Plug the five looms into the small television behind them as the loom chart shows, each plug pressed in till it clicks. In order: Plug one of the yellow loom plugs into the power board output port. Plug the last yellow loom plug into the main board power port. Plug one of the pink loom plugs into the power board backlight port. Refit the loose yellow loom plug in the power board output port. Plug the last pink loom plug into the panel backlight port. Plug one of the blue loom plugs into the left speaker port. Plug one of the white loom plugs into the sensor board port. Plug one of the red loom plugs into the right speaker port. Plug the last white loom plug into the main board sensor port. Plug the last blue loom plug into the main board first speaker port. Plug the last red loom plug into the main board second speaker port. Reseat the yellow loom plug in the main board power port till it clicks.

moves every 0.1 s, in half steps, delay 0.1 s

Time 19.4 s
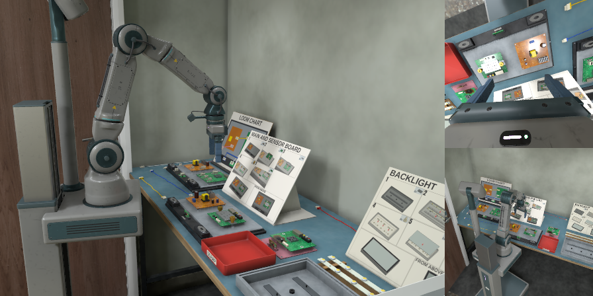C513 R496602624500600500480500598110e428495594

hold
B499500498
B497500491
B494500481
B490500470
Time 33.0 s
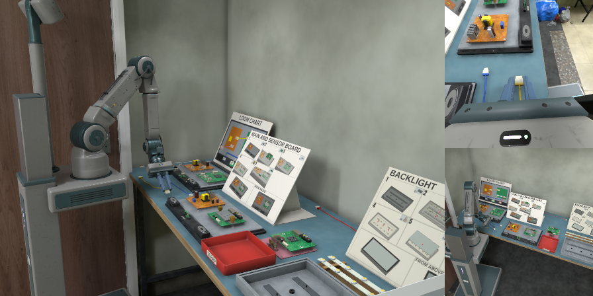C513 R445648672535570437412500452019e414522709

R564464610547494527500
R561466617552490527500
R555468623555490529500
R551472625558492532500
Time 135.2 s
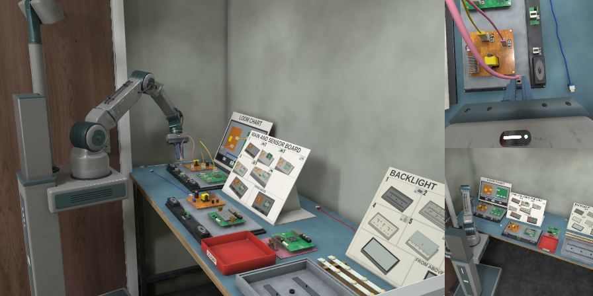C513 R449641773518591462409500458011e411539728

R500500500
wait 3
R498504506
R496510514
R494514516
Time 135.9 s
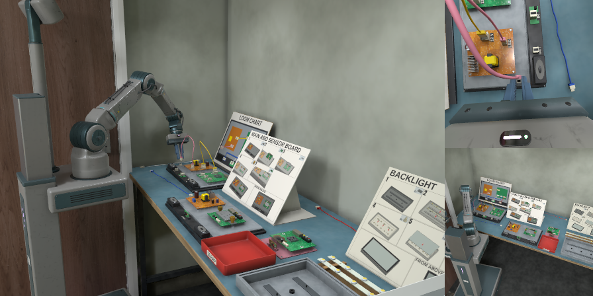C513 R449642774518591462409500458011e411539728

R496516509
R498514503
R500510500
R500510500
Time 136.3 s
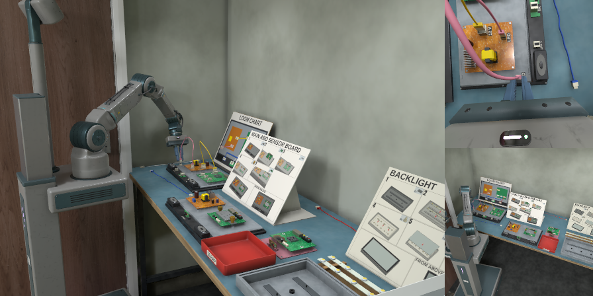C513 R448645776518591462409500458011e411542730

R500512500
R500516500
R500520500
R500526500
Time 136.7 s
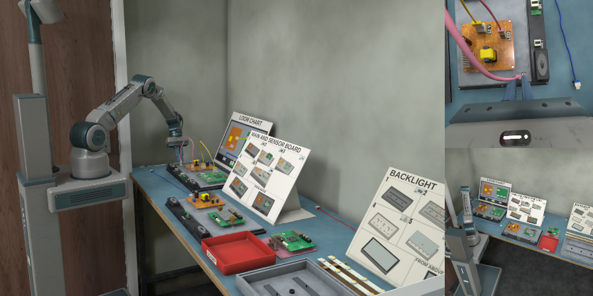C513 R448646776518590461409500458011e411544731

R500528500
R500522500
hold
hold
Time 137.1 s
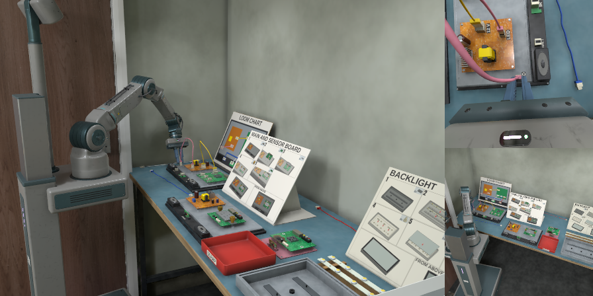C513 R448647776519590461409500458011e411545732

R500510500
R500502500
R500500500
R500500500502500501513
hold
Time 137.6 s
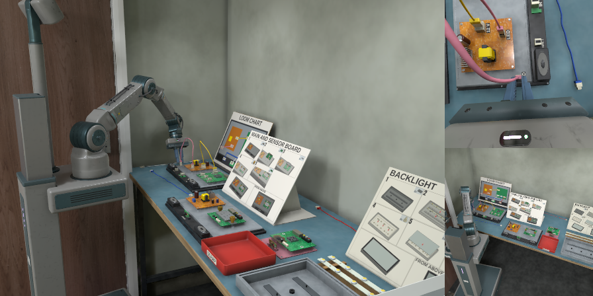C513 R448647776518591462409500458011e411544731

hold
hold
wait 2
R497494505503500502500
R492488512507500504500
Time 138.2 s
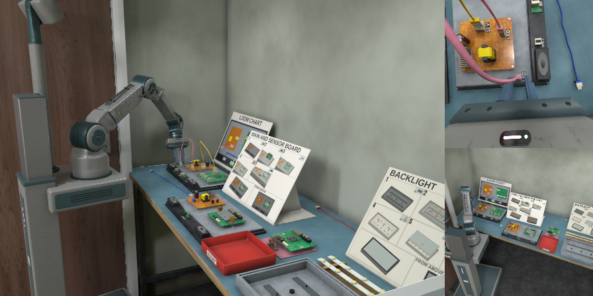C513 R448648776518591462409500458024e411544731

R485480519514498507500
R476474522521498512500
R456466516533496519500
R436464506543496526500
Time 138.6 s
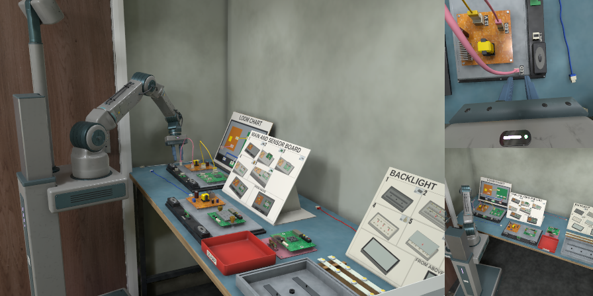C513 R445644779513595470410499457024e412540728

R421468489554494534500
R417476474559494537500
R425490465562494536500
R435502464562494534500
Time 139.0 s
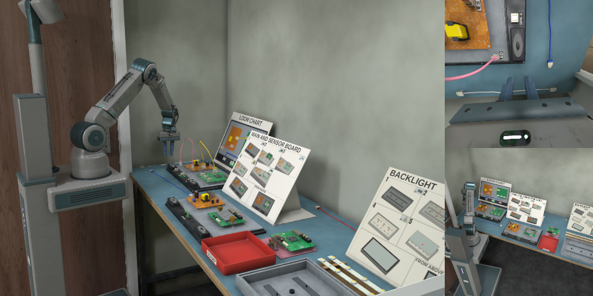C513 R430638778492600505412495452024e417524709

R447516465560494533500
R452524463558494532500
R457526467555496529500
R461528472547498524500
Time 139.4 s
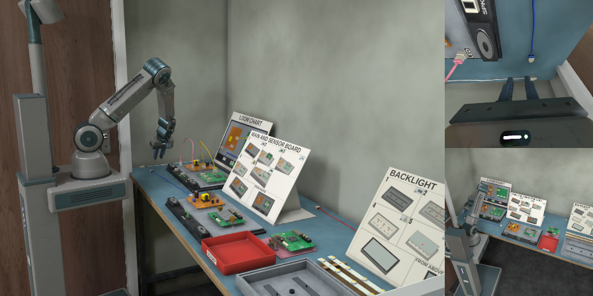C513 R418641770470585543416497447024e438528684

R469526482533498515500
R478522490519498508500
R486516496
hold
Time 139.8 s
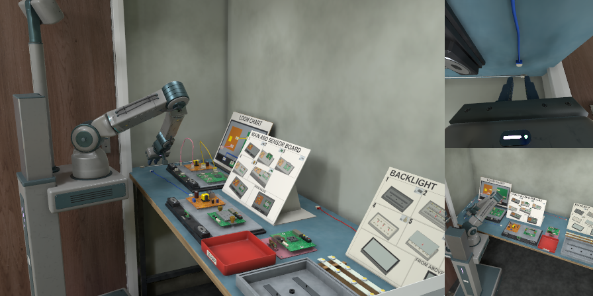C513 R412646766460568561417500445024e455549666

hold
hold
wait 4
R502510501500502500500
R503520499499504502500
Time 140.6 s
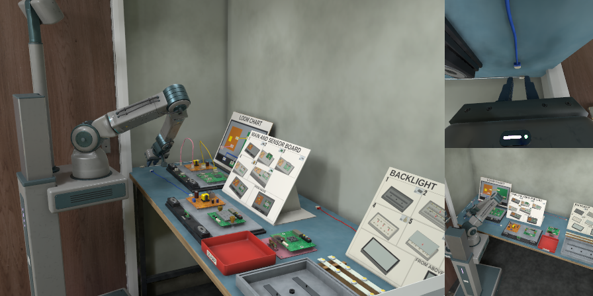C513 R411647766459567562417500445024e456551666

R503528499501506503500
R503530499
R500526500500502500500
R500516500
